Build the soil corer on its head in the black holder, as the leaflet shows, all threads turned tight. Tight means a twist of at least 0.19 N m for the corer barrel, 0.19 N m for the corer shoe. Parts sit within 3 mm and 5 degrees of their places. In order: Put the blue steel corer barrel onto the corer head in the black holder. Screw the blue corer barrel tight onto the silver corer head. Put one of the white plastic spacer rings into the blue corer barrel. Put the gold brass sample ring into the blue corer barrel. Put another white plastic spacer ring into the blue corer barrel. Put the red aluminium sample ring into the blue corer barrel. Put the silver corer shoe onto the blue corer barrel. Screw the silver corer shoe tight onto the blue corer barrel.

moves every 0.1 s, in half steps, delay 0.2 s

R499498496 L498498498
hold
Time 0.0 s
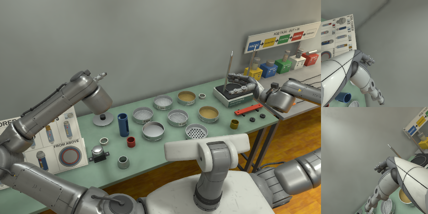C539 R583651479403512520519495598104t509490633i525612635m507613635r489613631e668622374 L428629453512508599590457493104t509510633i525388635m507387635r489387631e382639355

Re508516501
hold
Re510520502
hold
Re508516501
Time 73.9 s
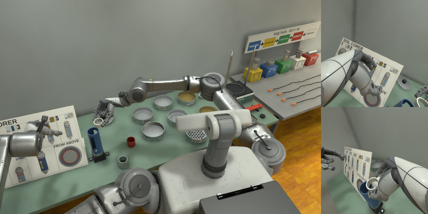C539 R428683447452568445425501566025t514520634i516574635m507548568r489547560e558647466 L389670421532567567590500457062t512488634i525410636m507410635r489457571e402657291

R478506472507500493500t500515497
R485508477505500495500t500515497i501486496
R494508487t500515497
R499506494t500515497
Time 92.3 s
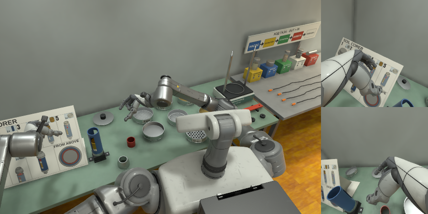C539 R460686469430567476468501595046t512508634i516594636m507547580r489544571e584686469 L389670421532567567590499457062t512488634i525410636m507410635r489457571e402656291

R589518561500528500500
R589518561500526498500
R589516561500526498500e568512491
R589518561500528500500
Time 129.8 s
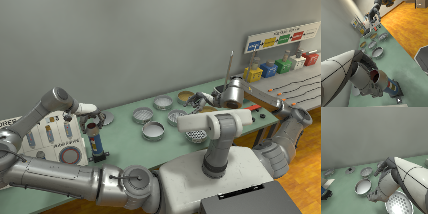C539 R534682468427568487482499598036t513515634i516587635m507547580r489543571e656680447 L425688441502600500418502442051t511495635i525427635m507428634r489454560e388629346

L503500496501514506500t500478499
L503498494499536504500t500477499
L503500492498564502500t500478499i499510497
L504500488498588502500t500478499e504498576
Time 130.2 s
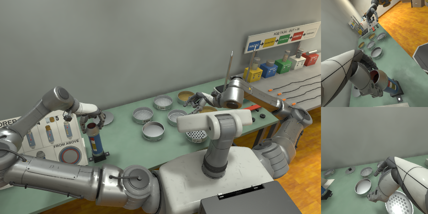C539 R534682468427568487482499598036t513515634i516587635m507547580r489543571e656680447 L425688441500600500412500453051t511495635i525427635m507428634r489454560e388629348

L504498486500600502500t500478499e510496589
L502500486500604502500t500478499e515498596
L500498488498606502500t500477499e518502592
L498498488498604502500t500477499e522500589
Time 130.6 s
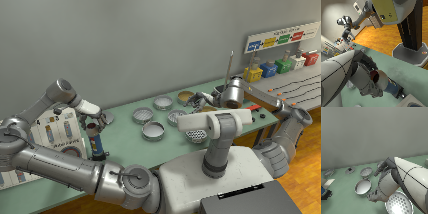C539 R534682468427568487482499598036t513515634i516587635m507547580r489543571e656680447 L426688439500600501402500520051t511496635i525428634m507429634r489454560e390629364

L496500489499604504500t500477499e524498579
L494498489499604504500t500477499e525494569
L493498491499606504500t500477499e527488561
L491500494499606504500t500477499e533466548
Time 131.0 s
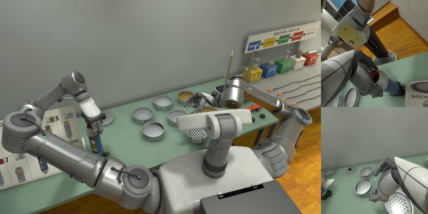C539 R534682468427568487482499598036t513515634i516587635m507547580r489543571e656680447 L424688437501600501443500582051t511496635i526428634m507429634r489454560e394629379

L490500496499604504500t501477499e543436537
L490498496500606502500t501477500e547424524
L490498498500606502500t501477500e533444509
L490498500502604502500t501476499e515468494
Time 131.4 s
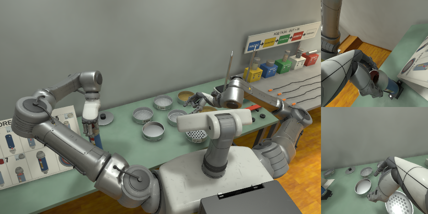C539 R534682468427568487482499598036t513515634i516587635m507547580r489543571e656680447 L422688436500600500517500599051t511496634i526428634m507429634r489454560e402618386

L491498503502606502500t500477499e505478485
L491498505502606502500t500477499e496484473
L493498507500606502500t500477499e488490460
L497498508500606500500t501477499e484494449
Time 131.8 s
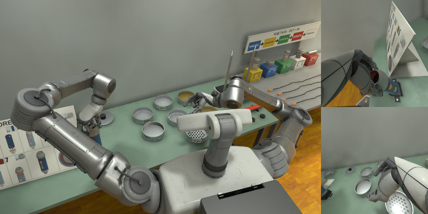C539 R534682468427568487482499598036t513515634i516587635m507547580r489543571e656680447 L420688437500600500580500560051t511496635i526428634m507429634r489454560e403612382

L497500508502606500500t501477499e478502436
L499500508502606500500t501477499e468516422
L503498509502606500500t501477499
L503498509502606498500t501477500
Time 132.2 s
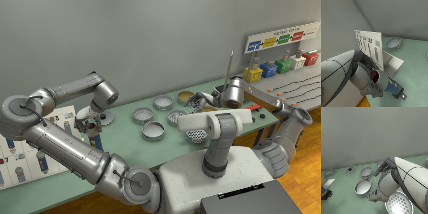C539 R534682468427567487482499598036t513515634i516587635m507547580r489543571e656680447 L419688440499600499599500487051t511496635i526428634m507429634r489454560e398613368

L503498505502584498500t501477500
L502498500504542501500t500477500
Lt501477499
Lt501477499
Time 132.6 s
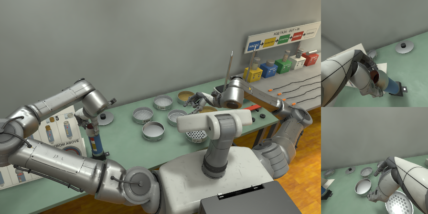C539 R534682468427568487482499598036t513515634i516587635m507547580r489543571e656681447 L420688441499600499577500436051t511496635i526428634m507429634r489454560e393618354

Lt501476499
Lt501477499
L500500498500498498500t500488500i499505499m500505498
L502500498500494498500t500501500i500501500m500501500
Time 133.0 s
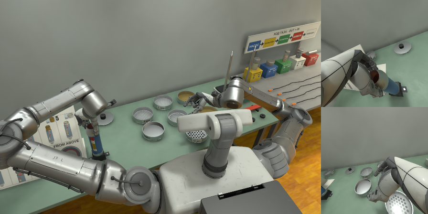C539 R534682468427568487482499598036t513515634i516587635m507547580r489543571e656681447 L420688441499600500576501436051t511496635i526428634m507429634r489454560e393619353

L503500496500480500500i500499500m500499500
L503500496500460500500
L505498497500434500500t500500501i500499500m500499500e522472574
L505498497500410500500t500501500i500499500
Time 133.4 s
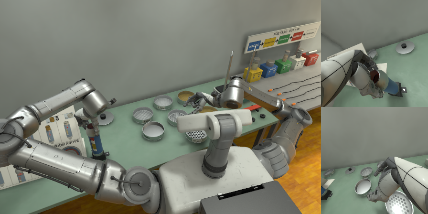C539 R534682468427568487482499598036t513515634i516587635m507547580r489543571e656680447 L420688441500600500585500448055t511498635i526426635m507427634r489454560e394617358

L504498499500396502500t500501500i500498500m500500499
L504498499500390502500e539488599
L505498497500390500500t500499500e539488585
L507498495500392500500t500498500e537488571
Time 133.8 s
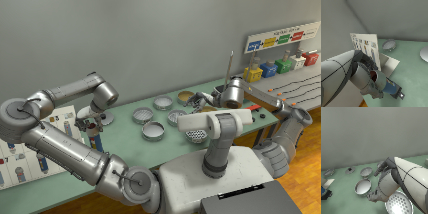C539 R534682468427568487482499598036t513515634i516587635m507547580r489543571e656680447 L420688441500600500599500517059t510499635i526425635m507423634r489454560e400613376

L505498497500392500500t500497500m499505499
L504498499500390500500t500497500m499507499
L504500499498390500500t500497500m499508498e505522533
L504500499500392498500m499509498
